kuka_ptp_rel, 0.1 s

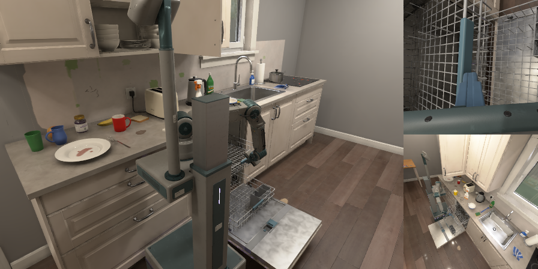R joints 111 80 10 84 77 38 -95, 81 -577 650, 66 -33 -68, -75 -19 -64, 0. Torso joints 543. Base. Camera -805 620 1508, 69 -60 -40, -66 -75 -1

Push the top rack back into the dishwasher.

PTP_REL {A1 -1.02, A2 0.07, A3 1.87, A4 1.13, A5 2.42, A6 -2.31, A7 -1.92}
